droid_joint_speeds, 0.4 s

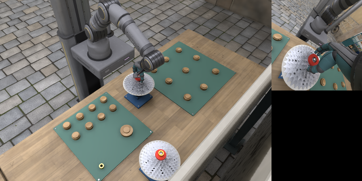R joints 8 34 1 76 8 107 -167, 429 -38 158, 0 0 -100, -94 35 1, 50, tips 12 8 105, 20 70 106, 5 71 105. Torso joints 503. Base. Camera 915 -550 892, -45 46 -77, 70 71 1

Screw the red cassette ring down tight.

[0.00, 0.00, 0.00, 0.00, 0.00, 0.00, 0.00, 0.59, 0.000, 0.016, 0.000, 0.000, -0.025, 0.000, 0.000, -0.028, 0.000, 0.000, 0.000, 0.000, 0.000]
